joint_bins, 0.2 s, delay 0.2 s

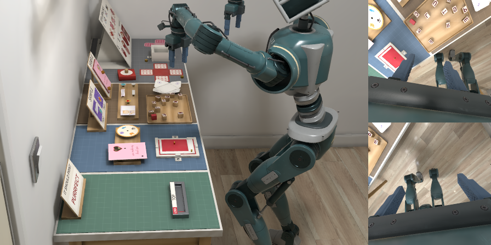R joints 122 41 -93 108 -61 99 -111, 385 -148 303, 0 0 -100, 0 -100 0, 110. L joints 133 45 -120 100 119 -88 31, 447 232 261, 0 0 -100, -26 -97 0, 61. Torso joints 350. Base. Camera -454 1845 1069, 41 -76 -51, -87 -49 4

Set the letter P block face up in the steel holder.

128 128 128 128 128 128 128 255 108 115 130 119 119 142 105 68 128 128 128 128
